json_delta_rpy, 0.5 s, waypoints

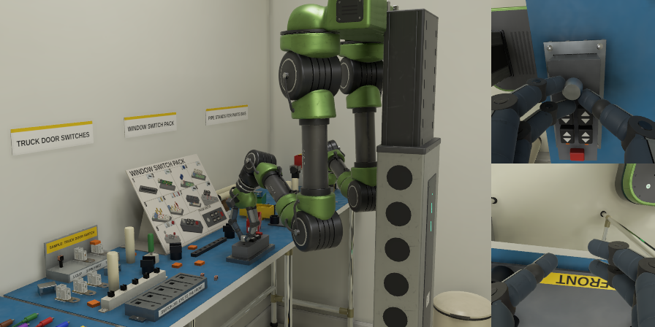R 275 -493 51, 0 0 -100, -21 98 0, 30, tips 0 -24 145, 12 23 147, -12 23 147. L 361 42 68, -6 4 -100, 99 -13 -7, 6, tips 0 14 145, 12 -16 147, -12 -4 145. Base. Camera -397 1456 545, 46 -87 -16, -88 -47 -1

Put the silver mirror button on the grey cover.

{"right": {"position": {"x": 0.2, "y": -0.1, "z": -0.1}, "thumb": {"thumb_x": 0.0, "thumb_y": -0.3, "thumb_z": -0.2}, "index": {"index_x": 0.0, "index_y": -0.6, "index_z": 0.1}, "middle": {"middle_x": 0.0, "middle_y": 0.1, "middle_z": -0.1}}, "left": {"position": {"x": 1.5, "y": -0.8, "z": -6.1}, "rotation": {"roll": 0.7, "pitch": 2.5, "yaw": 0.5}, "grip": 0.00, "thumb": {"thumb_x": 0.0, "thumb_y": -4.5, "thumb_z": -1.7}, "index": {"index_x": 0.0, "index_y": 8.1, "index_z": -2.5}, "middle": {"middle_x": 0.0, "middle_y": -0.7, "middle_z": -0.3}}}
